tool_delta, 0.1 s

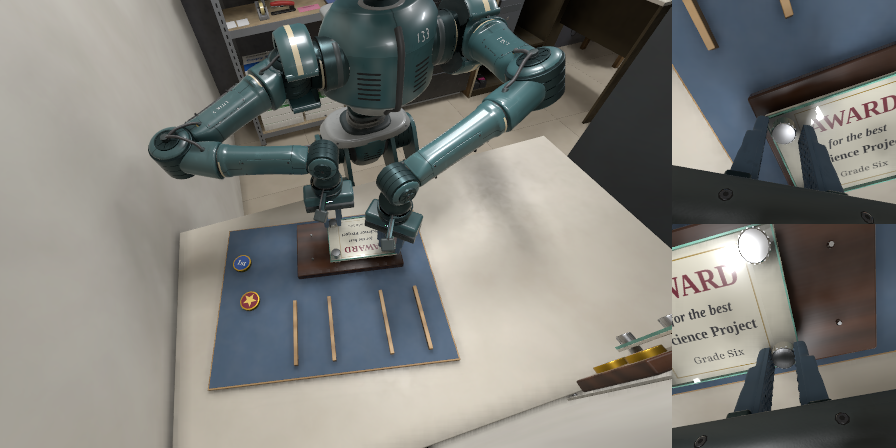R -59 618 458, 0 100 0, -100 0 -9, 20. L 78 617 381, 0 100 0, -88 0 47, 30. Base. Camera 685, -7 81 59, 100 8 0

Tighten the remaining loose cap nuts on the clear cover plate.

R500500500500500554480 L500500500500500446500 B500500500
